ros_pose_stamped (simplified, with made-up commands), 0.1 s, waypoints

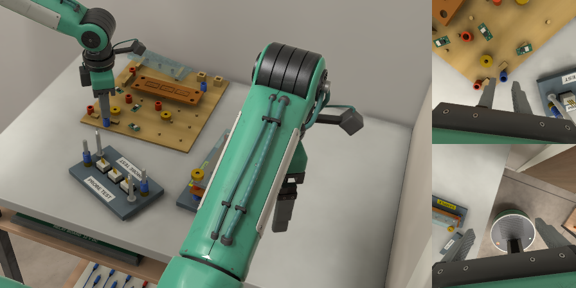R 578 10 301, 0 0 -100, 0 -100 0, 110. L 326 523 63, 0 -1 -100, 11 -99 1, 29. Base. Camera 384 -530 917, 14 72 -68, 99 -15 5
right_pose: {position: {x: 0.5777, y: 0.0105, z: 0.3009}, orientation: {x: 1.000, y: 0.000, z: -0.001, w: 0.001}}
right_gripper: {position: 0.1100}
left_pose: {position: {x: 0.3260, y: 0.5227, z: 0.0629}, orientation: {x: 0.998, y: 0.056, z: -0.001, w: 0.003}}
left_gripper: {position: 0.0290}
base: {forward: 0.0000, left: 0.0000, turn_left: 0.000}

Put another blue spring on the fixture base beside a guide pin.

right_pose: {position: {x: 0.5779, y: 0.0107, z: 0.3008}, orientation: {x: 1.000, y: 0.000, z: 0.000, w: 0.001}}
left_pose: {position: {x: 0.3260, y: 0.5227, z: 0.0369}, orientation: {x: 0.998, y: 0.056, z: -0.002, w: 0.000}}
base: {forward: -0.0001, left: 0.0001, turn_left: 0.000}
